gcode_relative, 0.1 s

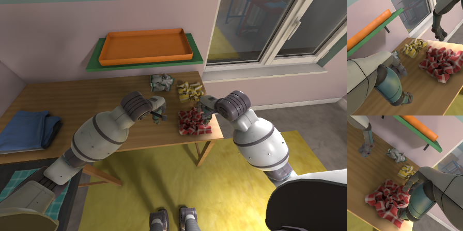R 501 -204 184, 3 1 -100, 99 11 3, 55, tips 21 20 153, 30 96 154, 6 96 154. L 520 26 184, 4 -2 -100, -93 35 -4, 55, tips 21 -20 153, 30 -96 154, 5 -95 154. Base. Head -6 54. Camera 114 -7 749, 58 -6 -81, -10 -100 0

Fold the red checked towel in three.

T1 G91 G1 X-3.8 Y-16.4 Z-7.1 A0.1 B0.4 C0.8 S55.4
T2 G91 G1 X-5.0 Y-15.4 Z-6.6 A0.1 B0.4 C0.4 S55.1
